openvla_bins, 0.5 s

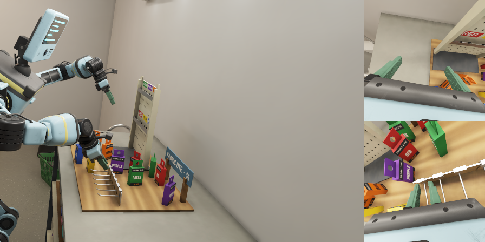R -316 180 1445, 32 74 60, 28 53 -80, 22. L -378 -113 1913, 40 87 30, 23 23 -95, 110. Base. Camera 1420, 17 -97 -19

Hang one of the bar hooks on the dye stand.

120 152 144 130 127 128 50 128 128 128 128 128 128 255 128 128 128
